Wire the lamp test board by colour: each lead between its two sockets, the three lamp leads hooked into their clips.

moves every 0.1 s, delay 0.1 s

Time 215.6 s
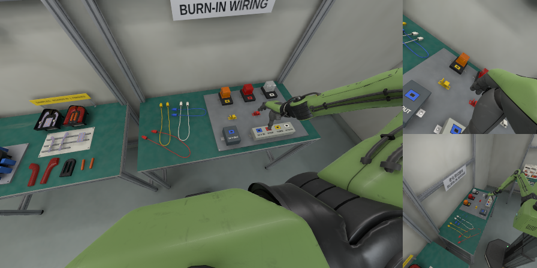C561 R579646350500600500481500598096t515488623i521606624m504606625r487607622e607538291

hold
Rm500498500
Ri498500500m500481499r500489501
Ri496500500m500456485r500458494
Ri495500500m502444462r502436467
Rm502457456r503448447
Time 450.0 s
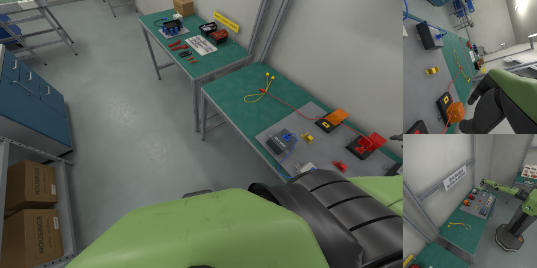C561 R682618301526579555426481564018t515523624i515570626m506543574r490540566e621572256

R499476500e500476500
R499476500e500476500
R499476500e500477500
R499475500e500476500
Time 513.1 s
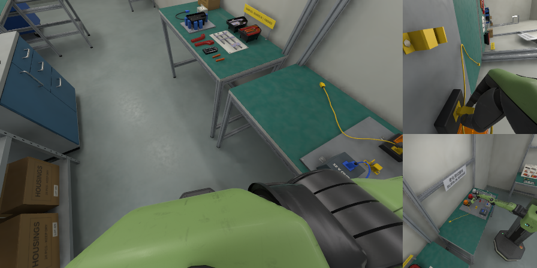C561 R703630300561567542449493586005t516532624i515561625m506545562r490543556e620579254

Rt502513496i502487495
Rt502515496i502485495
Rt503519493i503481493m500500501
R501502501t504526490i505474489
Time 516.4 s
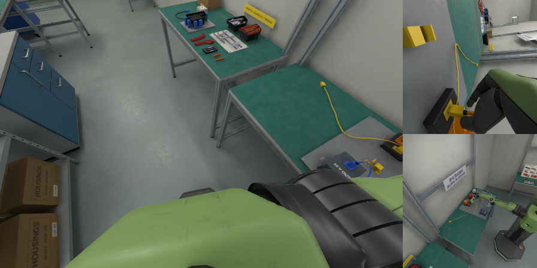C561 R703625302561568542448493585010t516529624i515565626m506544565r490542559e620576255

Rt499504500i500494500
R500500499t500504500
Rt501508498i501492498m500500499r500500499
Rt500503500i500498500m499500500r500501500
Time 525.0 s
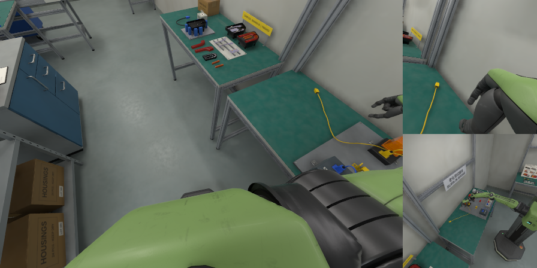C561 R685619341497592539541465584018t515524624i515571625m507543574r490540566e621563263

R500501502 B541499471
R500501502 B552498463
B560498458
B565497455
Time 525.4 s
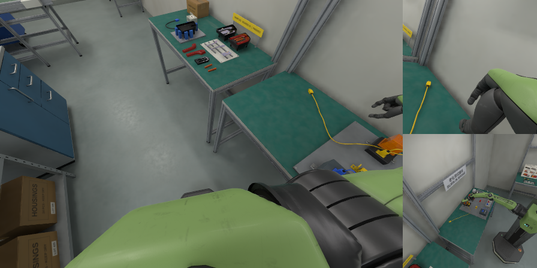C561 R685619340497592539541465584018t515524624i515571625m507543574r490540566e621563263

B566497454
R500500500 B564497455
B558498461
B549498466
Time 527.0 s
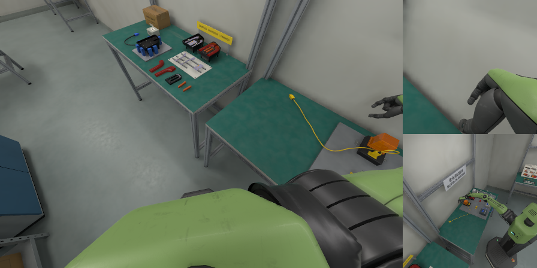C561 R685619341497592539542465584018t515524624i515571625m507543574r490540566e621563262

R478514520507509516500
R477512521507510516500
R477511522508510515500
R476510523508510514500
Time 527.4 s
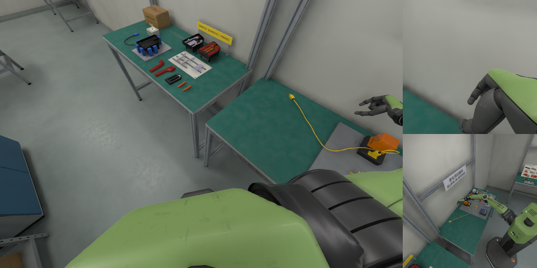C561 R676624348485586548557468576018t515524624i515571625m507543574r490540566e621566260

R475509524508511513500
R474508525509512513500
R472507525509513512500
R470506525509513511500
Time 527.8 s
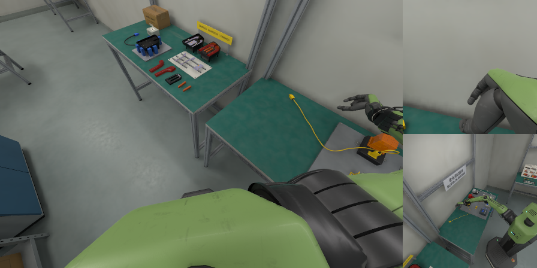C561 R665628359477575563576473559018t515524624i515571625m507543574r490540566e620572259

R466506524508514510500
R464507523508515510500
R463508520507515509500
R463511518505515508500
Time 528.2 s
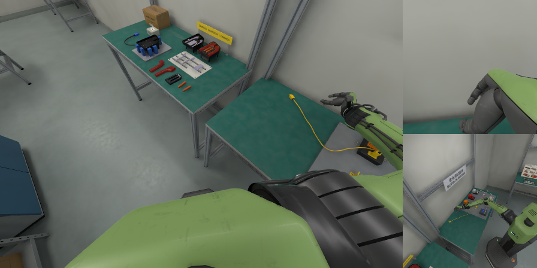C561 R651630370481564575590480540018t515524624i515571625m507543574r490540566e618582258

R464517515502516506500
R467523513498516507500
R475525510495515506500
R483524508493513505500
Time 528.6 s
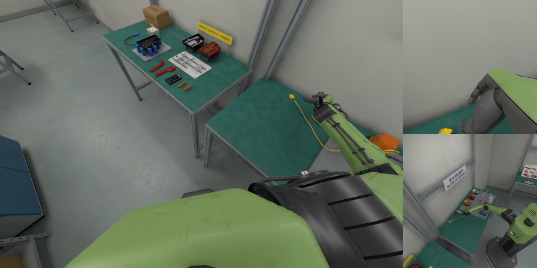C561 R638637376492561579598489518018t515524624i515571625m507543574r490540566e608600262

R492520504493510503500
R498515501494507502500
R500508500
hold
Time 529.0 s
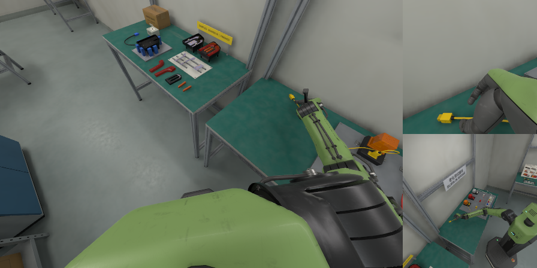C561 R635645377500568573600494506018t515524624i515571625m507543574r490540566e601606267

R500500500500500500500
hold
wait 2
R501500513500497498500
R502501527499494497500
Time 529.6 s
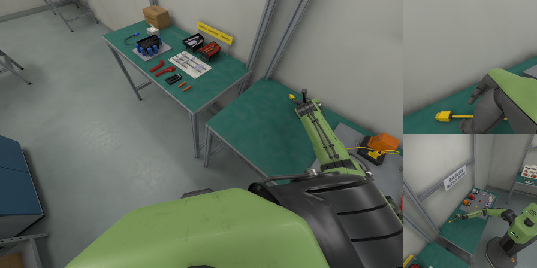C561 R635645379499569573600494508018t515524624i515571625m507543574r490540566e600607269

R502505533499493497500
R501509529499494498500
R501512521499496500500
R500512515
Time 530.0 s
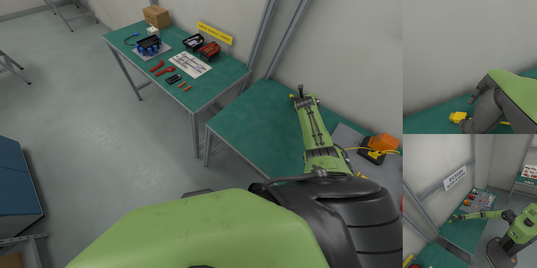C561 R636649390495570571598491516018t515524624i515571625m507543574r490540566e592608282

R500511510499499501500
R500509506
R499506502500500501500
hold
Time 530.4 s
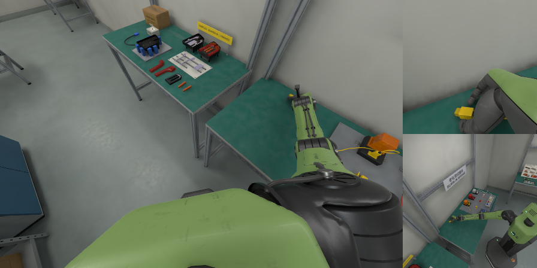C561 R635653393493570571598493517017t516525624i515571625m507543574r490540566e588607287

R500500499500500500500t499499501
R501500500
Rt498498501
Rt498498500
Rt498504500i499496500
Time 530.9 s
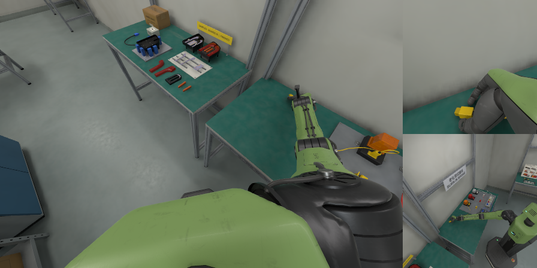C561 R635653393493570571598493517017t516525625i515571625m507543574r490540566e588607287

Rt499505500
Ri500495500
Rt499506500i501495500
Rt498505500i500495500
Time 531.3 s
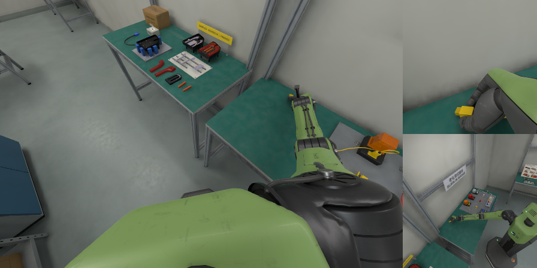C561 R635653393493570571598493517011t517529625i515566625m507543574r490540566e588607287

Rt498506500i500495500
Rt498506499i500495500
Rt498504499i500499500
Rt499508497i501492497m500500499r500500499
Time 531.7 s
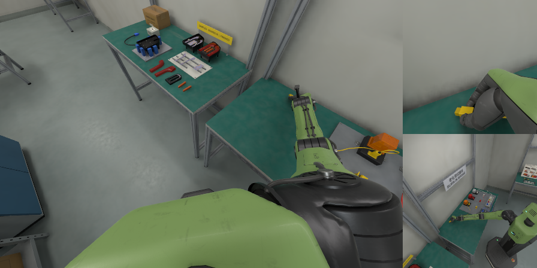C561 R635653393493570571598493517005t517532625i515563626m507543574r490540566e588607287

Rt500515495i503486495m500500497r500500497
Rt500517494i503483494
Rt499511497i501490497m500500497r500500497
Rt499509498i500492498m500500497r500500497
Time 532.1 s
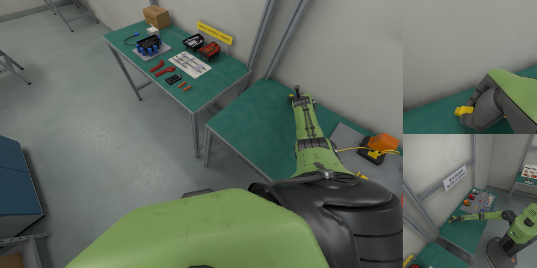C561 R635653393493570571598493517004t517534624i516561625m507544571r490540563e588607287

Ri501492498m500500497
Rm500500497r500500497
R500499500m500500497r500501497
R501495500502498499500
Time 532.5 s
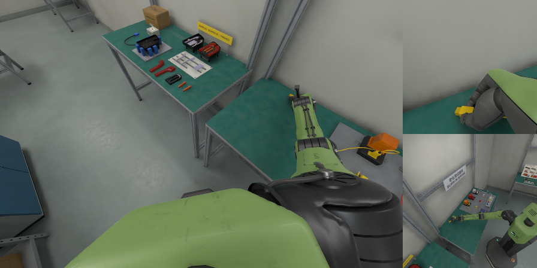C561 R635653393493570571598493517004t516534625i515562626m507544568r490540559e588607287

R501489499505496497500m500500497r500501498
R500484499507493496500
R499481500509491495500t501509497m500500497r500501498
R499480502510489494500
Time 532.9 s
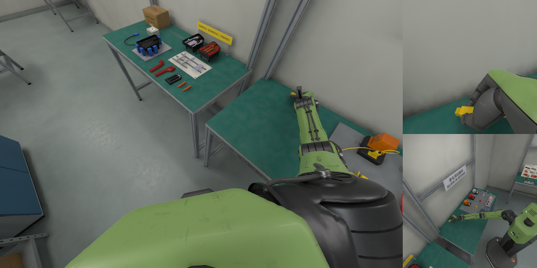C561 R635648393491565575596487523004t516533625i515562626m507544565r490541558e591608284

R498480503511487493500
R494481504511486493500m500501499r500501499
R492481505512487494500
R491479508512487493500
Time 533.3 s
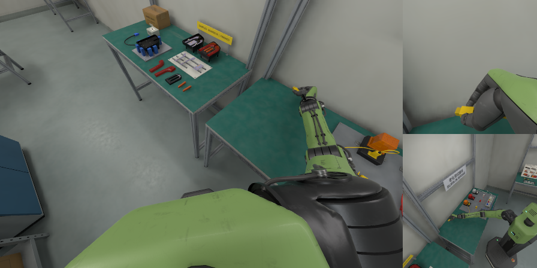C561 R633639395481553583588472538005t516534624i515562626m507545563r490543556e595607279

R492478509513488492500
R494476509513489492500
R495475507513490491500
R497473503513491490500
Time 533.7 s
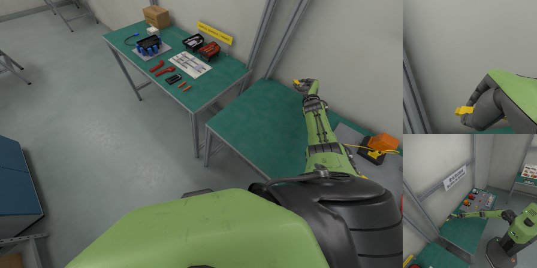C561 R630629399473540587577455545005t516534624i515562626m507545563r490543556e594605282

R499470499513491489500t502508497
R503467495512492488500
R505465492512493488500
R508463490512493487500
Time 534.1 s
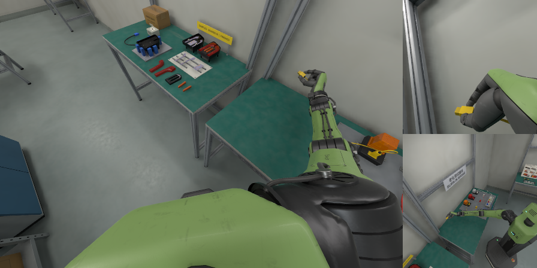C561 R631615397468530590563435544005t517533624i515562626m507545563r490543556e597601284

R510461487512494486500
R513458485511495486500
R515456482510495486500
R516454479510495485500
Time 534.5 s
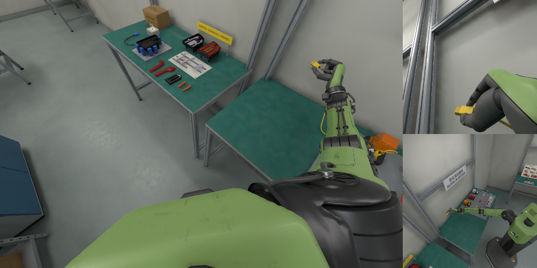C561 R636598392466522591545418537005t517533624i515562626m507545563r490543556e602595283

R516454477509495485500
R516455475507495485500
R516456472505495484500
R516456470504495483500
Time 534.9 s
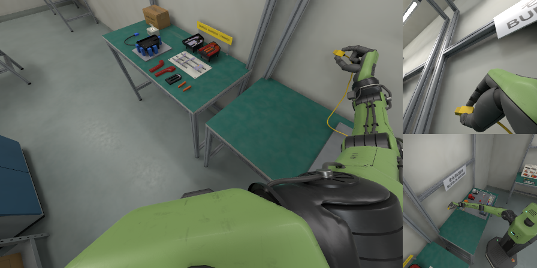C561 R642580381464521591523407530005t517533624i515562626m507545563r490543556e610585278

R516456469503495484500
R515457468502495484500
R514457467502496484500
R513458466501496483500
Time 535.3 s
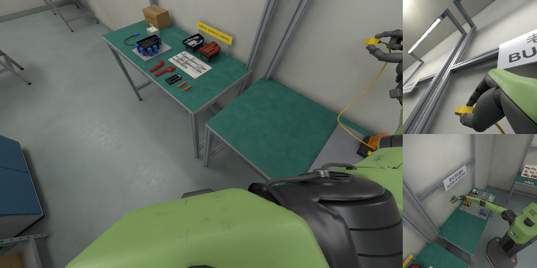C561 R648565370464526590502404528005t518533624i515562626m507545563r490543556e615575273

R512461468500497485500t499508498i501491497
R507474479500498490500
hold
R499500500
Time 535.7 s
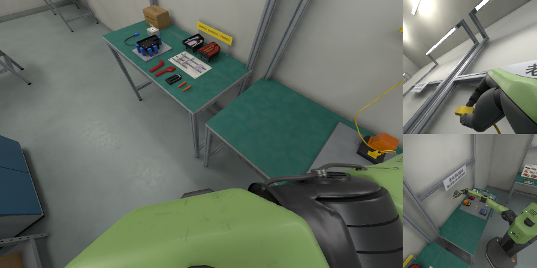C561 R652552360466531589484405527005t517533624i515561625m507545563r490543556e619563269

hold
hold
hold
hold
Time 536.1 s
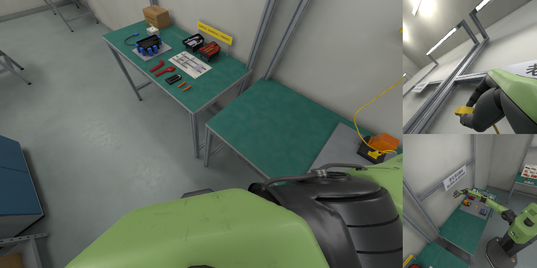C561 R652552360466531589484405527005t517532624i515561625m507545563r490543556e619563269

hold
hold
hold
hold
hold
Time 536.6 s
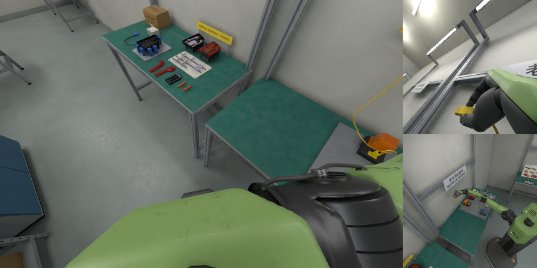C561 R652552360466531589484405527005t517532624i515561625m507545563r490543556e619563269

hold
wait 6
R500495500e500496500
R500487500e500488500
R499478499e500480500
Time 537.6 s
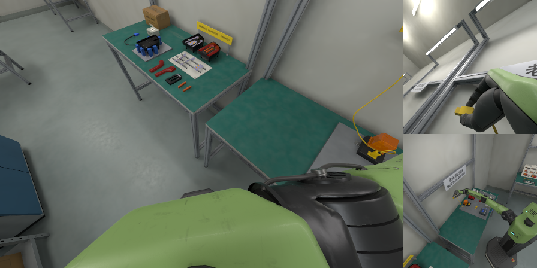C561 R652551360466531589484405527005t517532624i515561625m507545563r490543556e619562268

R499473499e500476499
R499474500e500477500
R499478500e500479500
R500481500e500481500
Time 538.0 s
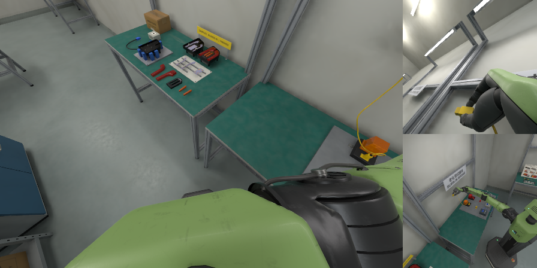C561 R652550360466531589484405527005t517532624i515561625m507545563r490543556e619562268

R500483500e500482500
R500482500e500481501
R499486500e499482501
R499493500
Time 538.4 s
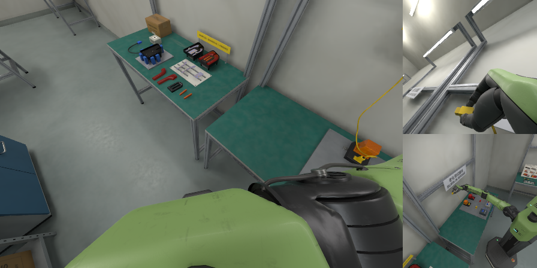C561 R652551360466531589484405527005t517532624i515561625m507545563r490543556e619562269

hold
hold
hold
Rt501509498
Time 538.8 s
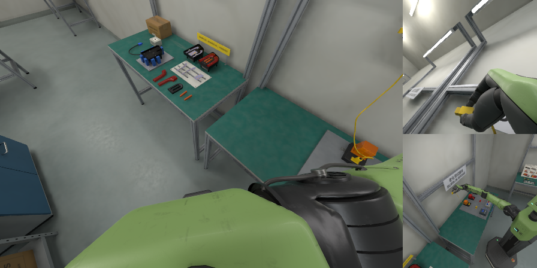C561 R652552360466531589484405527005t517532624i515561625m507545563r490543556e619563269

hold
hold
B498500498
B489500487
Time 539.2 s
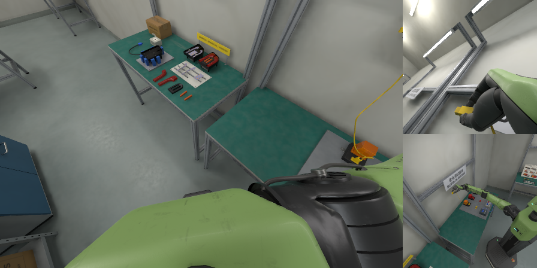C561 R652552360466531589484405527005t518532625i515561625m507545563r490543556e619563268

B474501468
R501498495 B459502445
R504496489t500511497i501491497 B448504426
R504496489t500509498i501492498 B443505419
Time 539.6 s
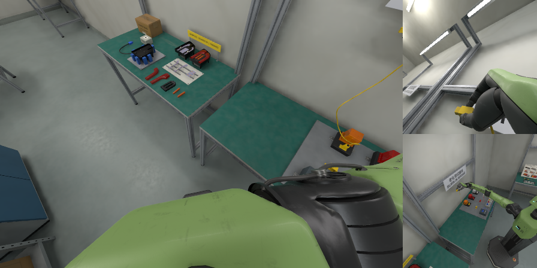C561 R652552359466531589484405527005t518533625i515561625m507545563r490543556e619563268

B442506418
B447506427
B455505441
B468504459
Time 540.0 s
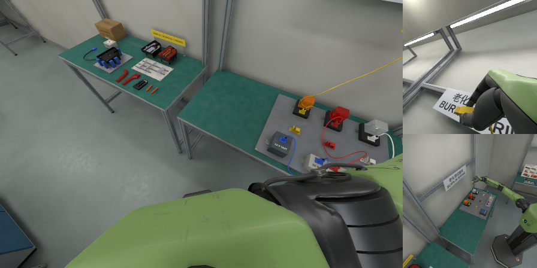C561 R653552359466531589484405527005t518533625i515561625m507545563r490543556e619563270

R497501504 B484503480
R497502507
R495502509t499510497i501491497
Rt499509497i501492497
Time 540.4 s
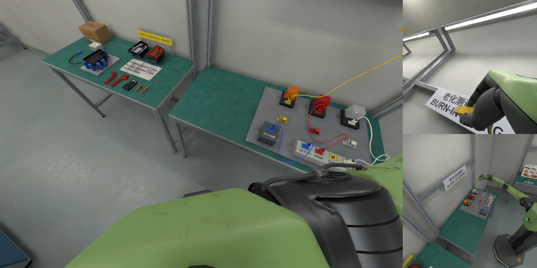C561 R652552359466531589484405527005t518533625i515561625m507545563r490543556e619563268

hold
hold
hold
hold
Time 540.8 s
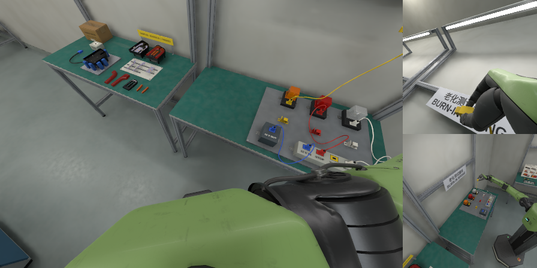C561 R652552360465531589484405527005t517533625i515561625m507545563r490543556e619563269

hold
hold
hold
B500500500
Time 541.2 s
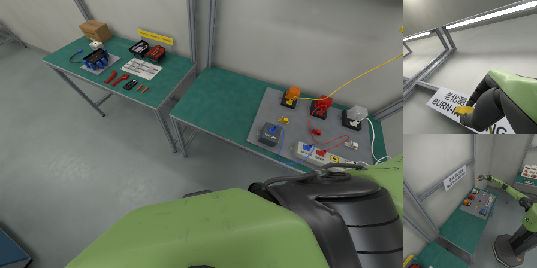C561 R652552360465531589484405527005t517533625i515561625m507545563r490543556e619563269

hold
hold
R500503498500500499500
R502518489498499493500
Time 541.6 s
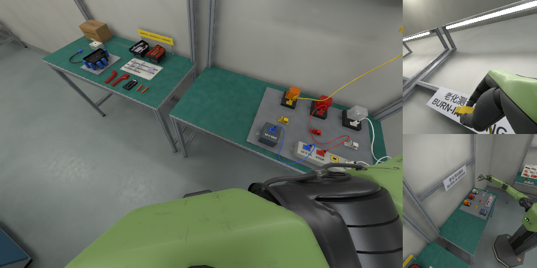C561 R652552359466531589483405527005t517533625i515561625m507545563r490543556e619563269

R504535480496498487500
R505544474495498484500
R505545473494497483500t500511497i501490497
R505545472494497483500t500513496i502488496
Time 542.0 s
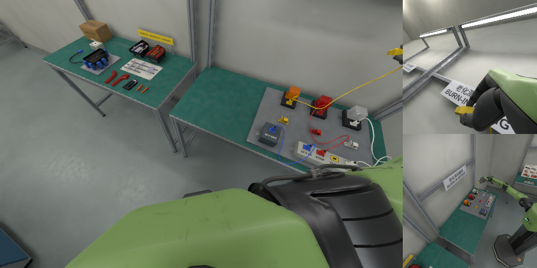C561 R654569350471543585464412532005t517533625i515561625m507545563r490543556e619564267

R504544471494497484500t500514496i502486496
R504544470495497484500t501516495i503485495
R505543469495497484500t501518494i503483494
R505542468495497485500t501519493i503482493
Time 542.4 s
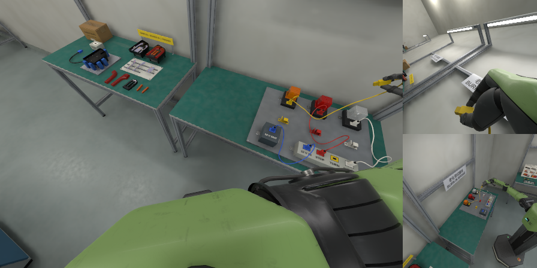C561 R657587338479555581444425536004t517533625i516561625m507545563r490543556e620568265

R505542468495497485500
R504541468495497485500
R504541467495497485500
R505541466495497486500
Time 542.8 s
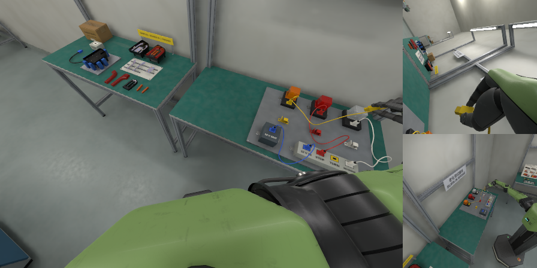C561 R660605325488563576428441537004t517534624i515561625m507545563r490543556e620572261

R505541466495497486500t501515495i503485495
R504540466495497486500t501517494i503483494
R504541466496496485500t501515495i503485495
R504542467496496485500t500513496i502486496
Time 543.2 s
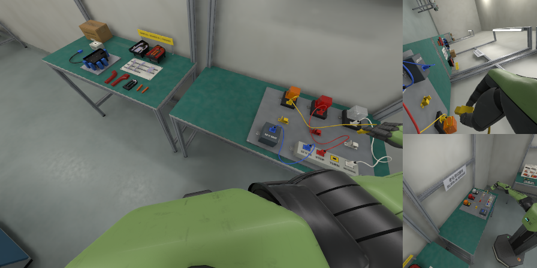C561 R662620312496569573418457537004t517534624i516561625m507545563r490543556e620576257

R503544469496497485500t500512496i501488496
R503544475497497484500t500510497i501489496
R502544481497497483500t500508498i501491497
R500538490498497486500t500510497i501490497
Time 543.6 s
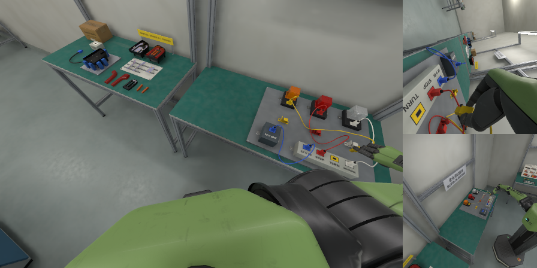C561 R664641300511571569408481534005t517533625i515561625m507545563r490543556e619581248

R499529496498499489500t500512496i502488496
R499516500t501515496i502486496
R499506500499500498500t500509498i501492498
Rt500508498
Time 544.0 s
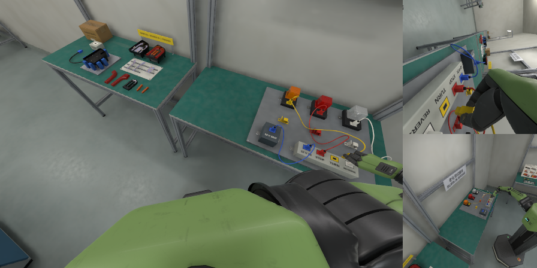C561 R664649299517571568406490533005t517533625i515561625m507545563r490543556e619582245

Ri501491497
R500499501
hold
R500497500
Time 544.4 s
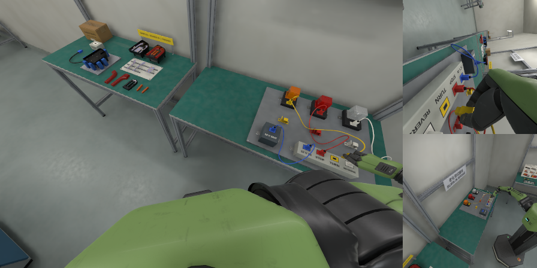C561 R664649299517571568406491533005t517533625i515561625m507545563r490543556e619582245

R500492500e500492500
R500486500e500486500
R499485500e500484499
R498490500e500490499
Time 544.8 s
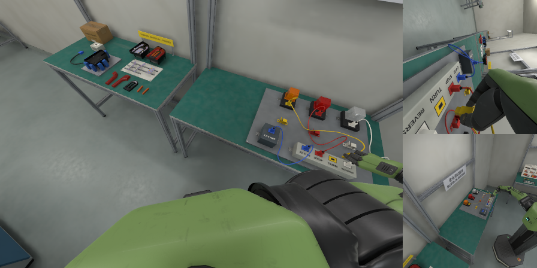C561 R664648299517571568406491533005t517533625i515561625m507545563r490543556e619582245

R499497500
hold
hold
hold
